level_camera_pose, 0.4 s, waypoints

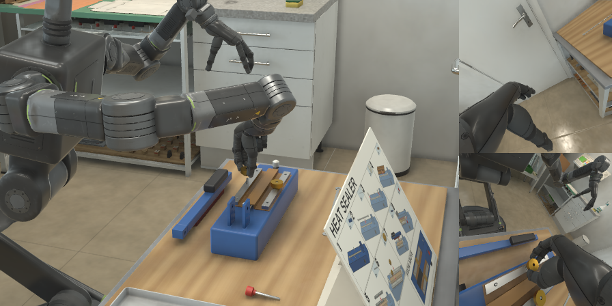R 34 632 1420, 0 100 0, -35 0 94, 20, tips 15 29 124, 24 65 125, 6 64 125, -10 41 56, -22 41 51. L -8 559 1965, 0 100 0, -98 0 17, 96, tips 15 12 123, 21 -106 124, 4 -106 125, -13 -107 122, -28 -104 102. Base. Camera 753, 0 39 92, 100 1 0
R508658605500600500465500594020t500500500i500500500m500500500r500500500l500500500 L498640741500600500402500517096t500500500i500500500m500500500r500500500l500500500 B500500500

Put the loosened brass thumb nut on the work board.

R507657610500600500476500597005t501510498i499496499m500495498r500502499
